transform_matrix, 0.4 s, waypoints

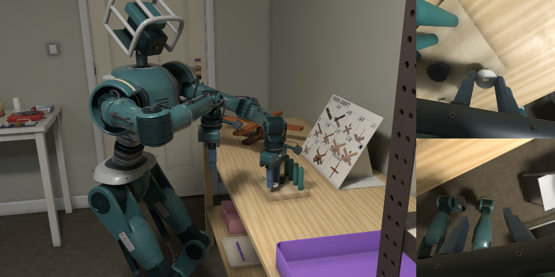R 332 -121 172, 0 1 -100, 33 -95 -1, 58. L 496 36 57, 0 0 -100, -30 -95 0, 33. Base. Camera 781 -1296 659, -35 89 -31, 93 36 -3
right matrix: 0.945 0.327 0.001 0.332 0.327 -0.945 0.006 -0.121 0.003 -0.006 -1.000 0.172; gripper: 0.058
left matrix: 0.954 -0.301 0.000 0.496 -0.301 -0.954 -0.001 0.036 0.000 0.001 -1.000 0.057; gripper: 0.033
base: 0.000 0.000 0.000

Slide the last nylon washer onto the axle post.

right matrix: 0.945 0.327 0.001 0.332 0.327 -0.945 0.005 -0.121 0.003 -0.005 -1.000 0.172
left matrix: 0.990 -0.138 0.004 0.474 -0.138 -0.990 -0.001 0.107 0.004 0.000 -1.000 0.088; gripper: 0.027
